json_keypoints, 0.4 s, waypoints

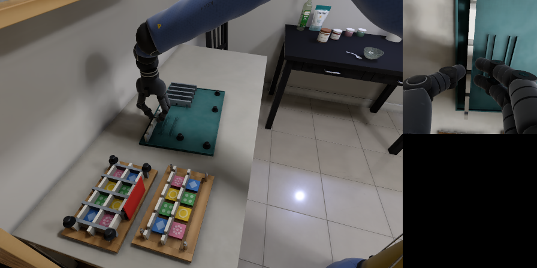R 151 -1191 53, 1 0 -100, -45 90 0, 14, tips 0 -19 177, 15 18 178, -15 18 178. Base. Camera 598 -643 623, -58 -41 -70, -60 80 3
{"arm": {"points": [150.1, -1191.3, 172.9, 158.7, -1206.1, 53.0, 143.6, -1175.8, 52.9], "thumb": [0.0, -18.8, 176.7], "index": [15.2, 17.6, 178.0], "middle": [-15.2, 17.5, 178.3]}, "base": [0.0, 0.0, 0.000]}

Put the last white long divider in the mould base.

{"arm": {"points": [150.7, -1192.3, 170.0, 156.3, -1201.3, 50.1, 147.4, -1183.4, 50.0], "thumb": [0.0, -11.5, 176.7], "index": [15.2, 10.6, 178.1], "middle": [-15.2, 9.2, 178.4]}, "base": [0.0, -0.1, 0.000]}
